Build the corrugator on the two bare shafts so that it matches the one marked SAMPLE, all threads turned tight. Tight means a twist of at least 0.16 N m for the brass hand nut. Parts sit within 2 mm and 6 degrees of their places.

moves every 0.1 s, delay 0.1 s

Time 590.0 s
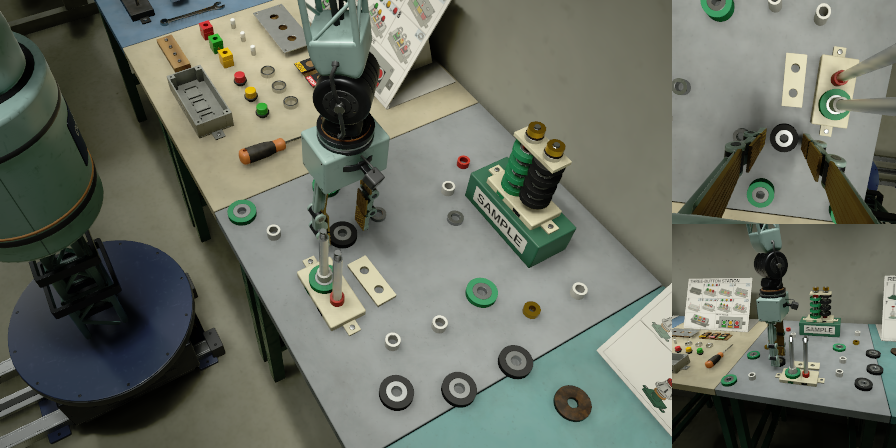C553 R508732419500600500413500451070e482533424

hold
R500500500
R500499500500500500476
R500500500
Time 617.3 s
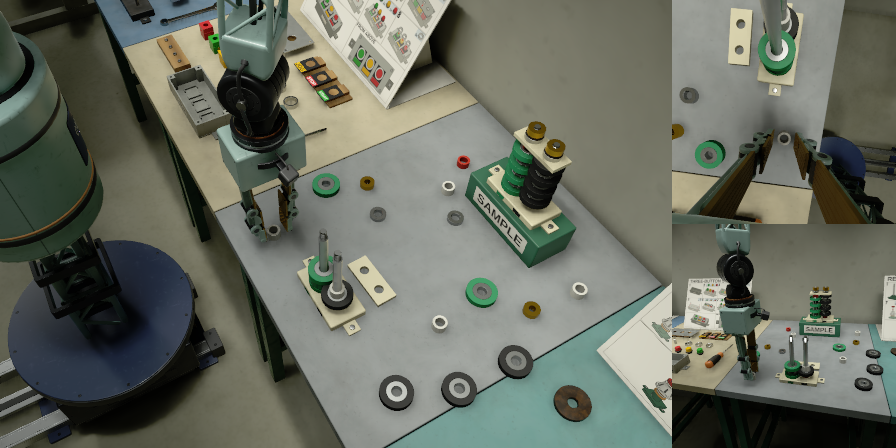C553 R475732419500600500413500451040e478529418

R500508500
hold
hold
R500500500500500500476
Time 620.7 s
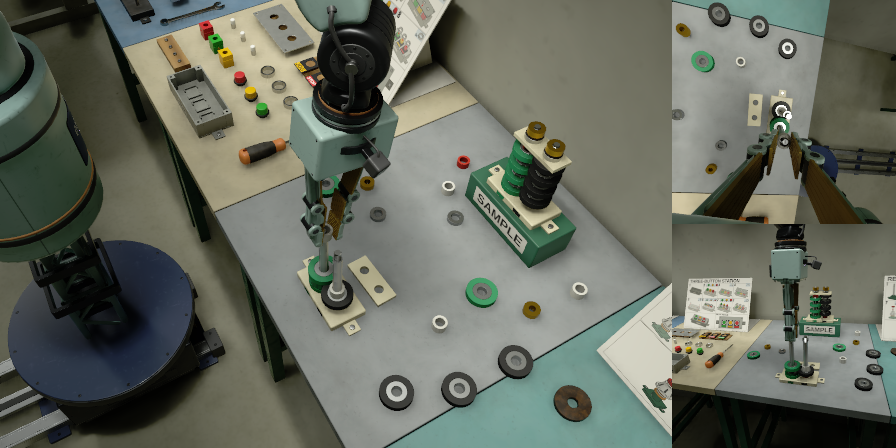C553 R501697392489599494413487452023e458509416

R499502499
R498502499
R498502499502500497500
R498504499503500494500
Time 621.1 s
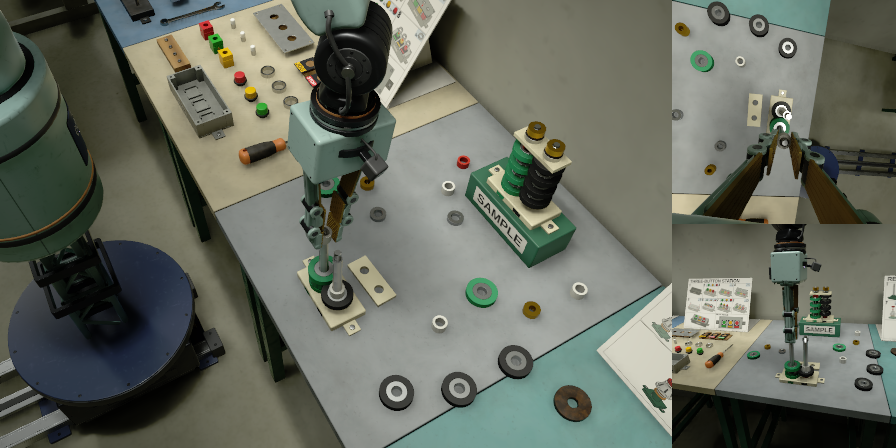C553 R500698392490599494413489451023e457509415

R498508499504500492500
R499516499505500492500
R499527499
R500536499
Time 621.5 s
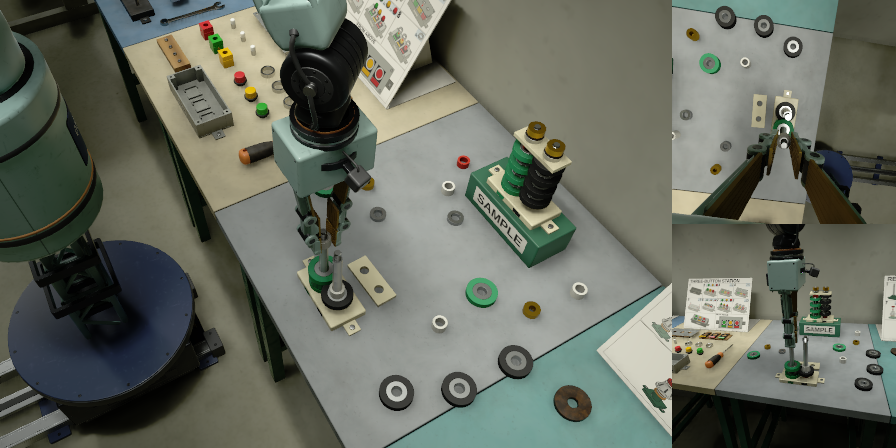C553 R500704392500600500413500451024e457511410

R500538500
R501534500500500500500
R500526500
R500516500499500499516
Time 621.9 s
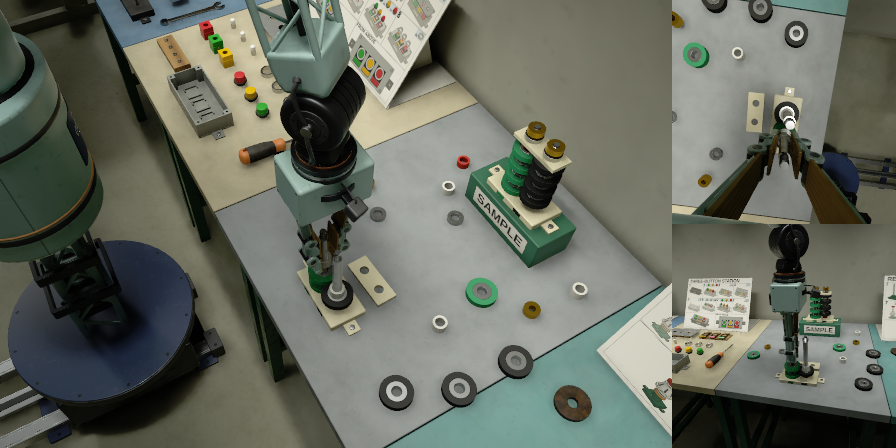C553 R500718392500600500413500451023e466521405

R499506500
hold
hold
R500500500
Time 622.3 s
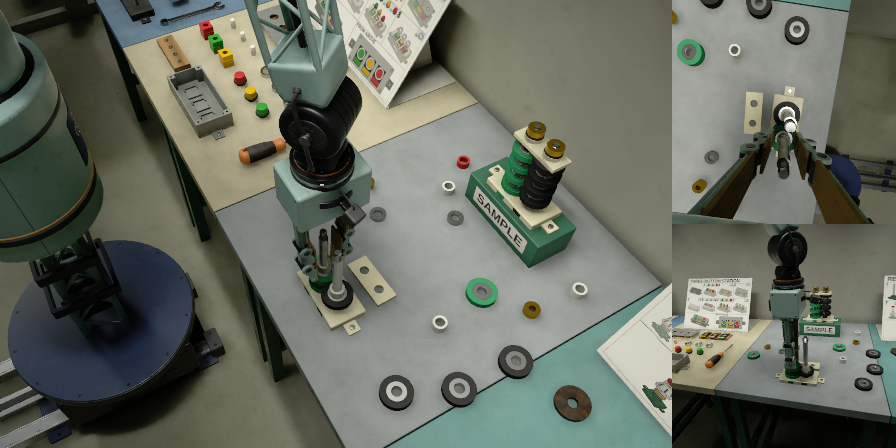C553 R500719392500600500413500451039e467522405

hold
hold
hold
R501491498
R503480495500500500531
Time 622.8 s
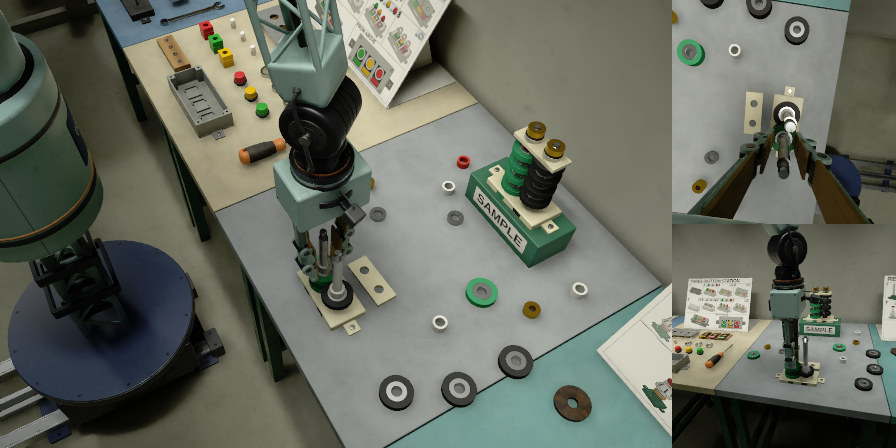C553 R500719391500600500413500451039e467521406

R509470484
R517468472
R524475460
R527485454
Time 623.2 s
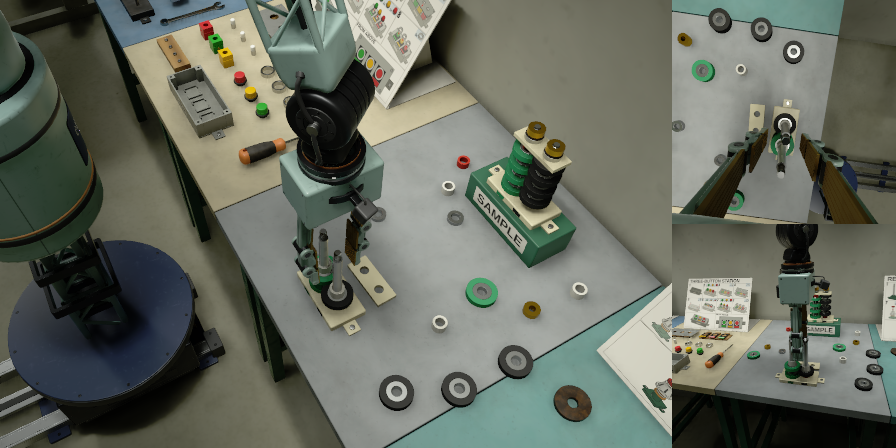C553 R506706381500600500413500451070e460515403

R529497450
R530505450
R529512451
R528519452499500499500
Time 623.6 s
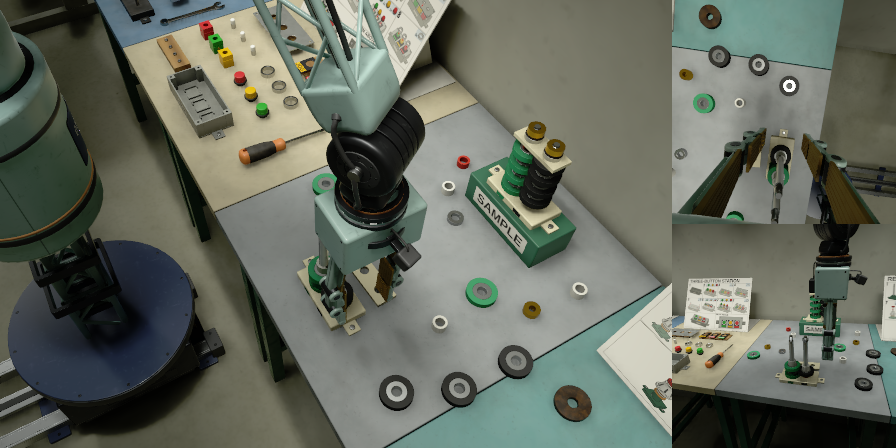C553 R518707361499600501413500451070e462524392

R526526455
R525532458
R519536468
R513536478
